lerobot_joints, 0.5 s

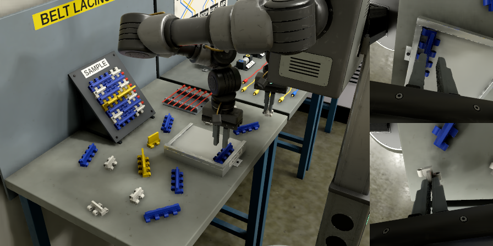R joints 73 17 -128 137 -71 -42 -72, 242 -191 60, 0 1 -100, 98 19 0, 5. L joints 79 7 -123 134 -72 -32 128, 269 127 87, 0 0 -100, 100 5 0, 18. Torso joints 905. Base. Camera -181 1057 815, 44 -71 -54, -85 -53 0
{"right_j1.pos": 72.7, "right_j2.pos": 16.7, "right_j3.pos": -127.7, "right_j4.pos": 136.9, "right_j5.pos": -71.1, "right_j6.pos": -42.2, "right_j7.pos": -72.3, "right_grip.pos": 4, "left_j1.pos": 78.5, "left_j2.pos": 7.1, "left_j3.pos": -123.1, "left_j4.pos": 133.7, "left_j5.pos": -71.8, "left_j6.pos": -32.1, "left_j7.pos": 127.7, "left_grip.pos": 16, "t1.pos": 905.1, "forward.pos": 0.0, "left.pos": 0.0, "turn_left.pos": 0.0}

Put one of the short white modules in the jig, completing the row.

{"right_j1.pos": 81.2, "right_j2.pos": -6.4, "right_j3.pos": -123.5, "right_j4.pos": 129.6, "right_j5.pos": -69.4, "right_j6.pos": -26.9, "right_j7.pos": -51.4, "right_grip.pos": 0, "left_j1.pos": 84.2, "left_j2.pos": 33.8, "left_j3.pos": -122.4, "left_j4.pos": 132.5, "left_j5.pos": -65.4, "left_j6.pos": -27.3, "left_j7.pos": 121.7, "left_grip.pos": 16, "t1.pos": 904.6, "forward.pos": 0.0, "left.pos": 0.0, "turn_left.pos": 0.0}
